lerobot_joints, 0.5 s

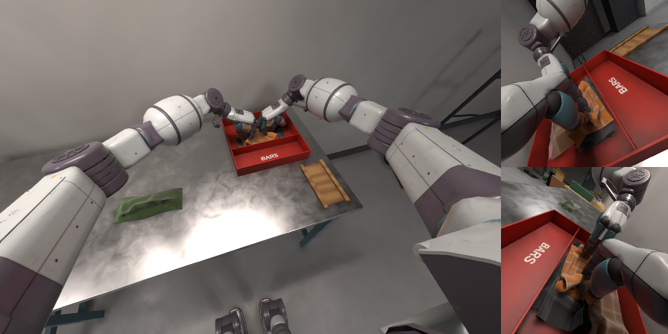R joints 80 39 -71 54 118 -73 -89, 797 -269 36, -1 14 -99, -1 99 14, 0, tips 19 49 152, 28 70 154, 6 70 154. L joints 83 13 -79 62 103 -52 -56, 775 -162 55, 0 -14 -99, -2 99 -14, 0, tips 21 -54 150, 30 -68 154, 5 -67 152. Torso joints 512. Base. Head -14 54. Camera 162 -18 674, 56 -14 -81, -25 -97 0
{"right_j1.pos": 80.0, "right_j2.pos": 38.6, "right_j3.pos": -71.0, "right_j4.pos": 54.1, "right_j5.pos": 118.0, "right_j6.pos": -72.6, "right_j7.pos": -89.1, "right_grip.pos": 0, "right_thumb_x.pos": 19.2, "right_thumb_y.pos": 49.3, "right_thumb_z.pos": 151.8, "right_index_x.pos": 28.3, "right_index_y.pos": 69.8, "right_index_z.pos": 154.2, "right_middle_x.pos": 6.1, "right_middle_y.pos": 70.0, "right_middle_z.pos": 154.1, "left_j1.pos": 83.4, "left_j2.pos": 13.1, "left_j3.pos": -79.3, "left_j4.pos": 61.7, "left_j5.pos": 103.4, "left_j6.pos": -51.8, "left_j7.pos": -56.5, "left_grip.pos": 0, "left_thumb_x.pos": 20.5, "left_thumb_y.pos": -53.9, "left_thumb_z.pos": 150.4, "left_index_x.pos": 30.1, "left_index_y.pos": -68.2, "left_index_z.pos": 154.0, "left_middle_x.pos": 5.4, "left_middle_y.pos": -66.8, "left_middle_z.pos": 152.3, "t1.pos": 512.4, "forward.pos": 0.0, "left.pos": 0.0, "turn_left.pos": 0.0, "pan.pos": -14.3, "tilt.pos": 54.5}

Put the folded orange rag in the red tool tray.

{"right_j1.pos": 79.7, "right_j2.pos": 38.7, "right_j3.pos": -70.5, "right_j4.pos": 52.7, "right_j5.pos": 118.0, "right_j6.pos": -73.5, "right_j7.pos": -90.5, "right_grip.pos": 0, "right_thumb_x.pos": 25.0, "right_thumb_y.pos": 77.1, "right_thumb_z.pos": 139.4, "right_index_x.pos": 29.1, "right_index_y.pos": 50.0, "right_index_z.pos": 145.9, "right_middle_x.pos": 6.6, "right_middle_y.pos": 59.4, "right_middle_z.pos": 148.9, "left_j1.pos": 82.1, "left_j2.pos": 11.2, "left_j3.pos": -79.0, "left_j4.pos": 59.0, "left_j5.pos": 102.9, "left_j6.pos": -51.3, "left_j7.pos": -58.1, "left_grip.pos": 0, "left_thumb_x.pos": 24.9, "left_thumb_y.pos": -77.4, "left_thumb_z.pos": 139.5, "left_index_x.pos": 29.1, "left_index_y.pos": -48.9, "left_index_z.pos": 144.9, "left_middle_x.pos": 6.1, "left_middle_y.pos": -60.7, "left_middle_z.pos": 149.3, "t1.pos": 512.3, "forward.pos": 0.1, "left.pos": 0.1, "turn_left.pos": 0.0, "pan.pos": -14.2, "tilt.pos": 54.5}
